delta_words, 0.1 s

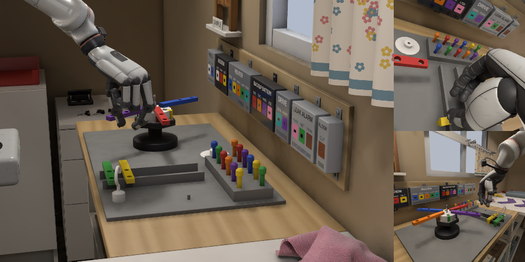R -170 435 1591, 0 100 0, 94 0 -34, 23, tips 21 44 177, 34 88 178, 9 89 178, -14 57 94, -30 55 85. Base. Camera 583, 0 28 96, 100 0 0

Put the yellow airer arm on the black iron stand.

R left 1 down 6 near 14 ccw 6 tipright 1 open 1t500500500i500500500m500501500r500500500l500500500 B500500500
